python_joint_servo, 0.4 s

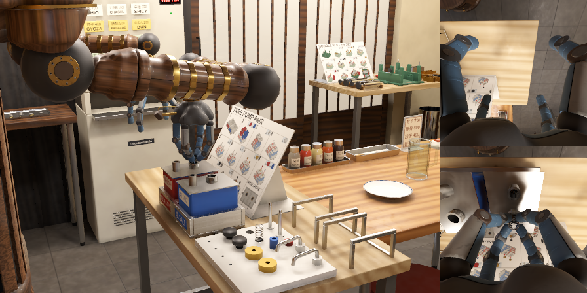R joints -2 80 -90 94 79 -91 51, 522 232 154, 0 0 -100, 71 71 0, 18, tips 0 -19 178, 19 0 178, 0 19 179, -19 0 178. L joints 93 87 -93 116 86 -88 -23, 498 570 194, 1 -1 -100, -70 71 -1, 176, tips 0 98 179, 97 0 179, 0 -98 179, -98 0 179. Torso joints 323. Base. Camera -26 -1191 639, 39 87 -29, 91 -42 -2
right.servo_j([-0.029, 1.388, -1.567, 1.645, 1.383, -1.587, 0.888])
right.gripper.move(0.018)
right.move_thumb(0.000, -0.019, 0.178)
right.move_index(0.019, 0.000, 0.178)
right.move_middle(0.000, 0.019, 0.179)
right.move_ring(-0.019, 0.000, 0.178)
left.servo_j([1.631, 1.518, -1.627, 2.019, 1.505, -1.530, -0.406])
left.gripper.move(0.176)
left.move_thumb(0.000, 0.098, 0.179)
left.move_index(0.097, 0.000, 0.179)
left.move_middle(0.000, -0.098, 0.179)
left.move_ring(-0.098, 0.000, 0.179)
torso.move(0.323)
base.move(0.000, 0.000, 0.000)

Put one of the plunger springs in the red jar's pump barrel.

right.servo_j([-0.029, 1.383, -1.571, 1.646, 1.377, -1.583, 0.888])
right.gripper.move(0.020)
right.move_thumb(0.000, -0.020, 0.178)
right.move_index(0.021, 0.000, 0.178)
right.move_middle(0.000, 0.020, 0.179)
right.move_ring(-0.020, 0.000, 0.178)
left.move_index(0.098, 0.000, 0.179)
left.move_middle(0.001, -0.098, 0.179)
left.move_ring(-0.098, 0.001, 0.179)
